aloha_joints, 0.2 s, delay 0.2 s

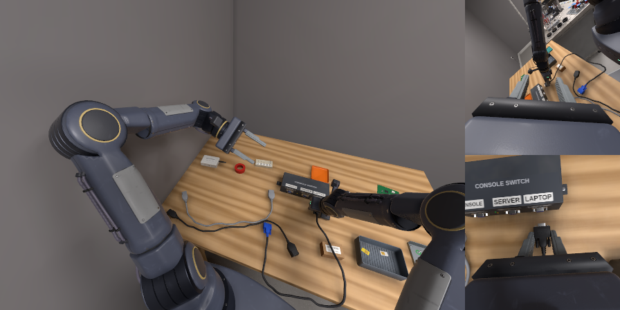R joints -16 52 -6 100 -65 16 60, 558 -78 31, 41 8 -91, 18 -98 0, 33. L joints 50 19 39 95 37 79 -152, 438 187 340, 6 -93 -36, -75 20 -63, 55. Torso joints 517. Camera 43 43 734, 61 36 -70, 51 -86 0
[0.873, 0.339, 0.680, 1.665, 0.644, 1.383, -2.659, 0.50, -0.285, 0.914, -0.097, 1.739, -1.130, 0.286, 1.050, 0.30, 0.517]

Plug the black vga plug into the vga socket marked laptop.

[0.873, 0.339, 0.680, 1.665, 0.644, 1.383, -2.659, 0.50, -0.267, 0.919, -0.069, 1.711, -1.111, 0.310, 1.016, 0.19, 0.517]
